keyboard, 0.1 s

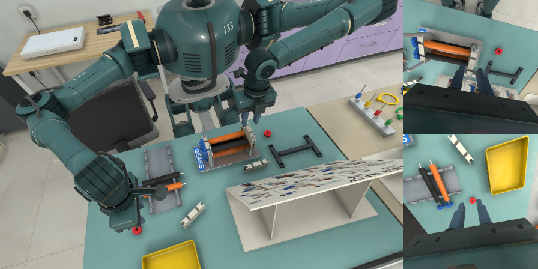R -194 508 143, -1 100 0, 25 0 -97, 27. L 121 500 422, 0 100 -1, 97 0 24, 28. Base. Camera 661, -6 80 60, 100 7 0

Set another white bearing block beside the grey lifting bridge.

L> f8 w1
